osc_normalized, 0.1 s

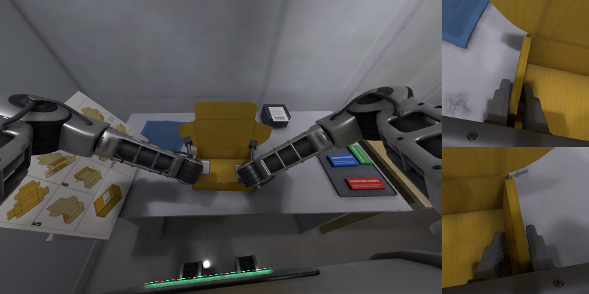R 426 -164 29, 58 -28 -77, -11 -96 27, 29. L 448 62 44, 61 2 -79, -9 -99 -9, 16. Base. Head -5 50. Camera 114 -7 544, 64 -6 -77, -9 -100 0

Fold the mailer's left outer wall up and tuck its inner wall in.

[0.000, 0.000, 0.000, 0.000, 0.000, 0.000, 0.48, -0.001, 0.002, -0.022, 0.052, -0.005, -0.002, 0.76, 0.000, 0.000, 0.000, 0.000, 0.000]
